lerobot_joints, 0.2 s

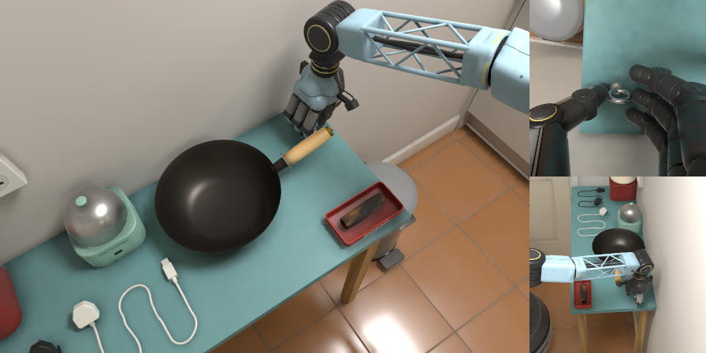R joints 25 81 72 78 -70 73 -80, 828 163 35, -7 10 -99, -60 79 12, 27, tips 0 -24 175, 30 21 177, 0 26 178, -30 22 177. Torso joints 498. Base. Camera 189 244 894, 50 5 -86, -3 -100 -7
{"j1.pos": 25.5, "j2.pos": 80.8, "j3.pos": 71.7, "j4.pos": 78.1, "j5.pos": -69.6, "j6.pos": 72.7, "j7.pos": -80.0, "grip.pos": 18, "thumb_x.pos": 0.0, "thumb_y.pos": -24.4, "thumb_z.pos": 174.8, "index_x.pos": 30.3, "index_y.pos": 21.4, "index_z.pos": 177.0, "middle_x.pos": 0.0, "middle_y.pos": 26.3, "middle_z.pos": 178.0, "ring_x.pos": -30.3, "ring_y.pos": 21.9, "ring_z.pos": 176.8, "t1.pos": 498.4, "forward.pos": 0.0, "left.pos": 0.0, "turn_left.pos": 0.0}

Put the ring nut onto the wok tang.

{"j1.pos": 25.7, "j2.pos": 80.0, "j3.pos": 72.3, "j4.pos": 77.6, "j5.pos": -68.1, "j6.pos": 73.7, "j7.pos": -80.4, "grip.pos": 8, "thumb_x.pos": 0.0, "thumb_y.pos": -20.1, "thumb_z.pos": 173.3, "index_x.pos": 30.3, "index_y.pos": 20.8, "index_z.pos": 176.8, "middle_x.pos": 0.0, "middle_y.pos": 20.0, "middle_z.pos": 176.0, "ring_x.pos": -30.3, "ring_y.pos": 21.4, "ring_z.pos": 176.7, "t1.pos": 498.6, "forward.pos": 0.0, "left.pos": 0.0, "turn_left.pos": 0.0}
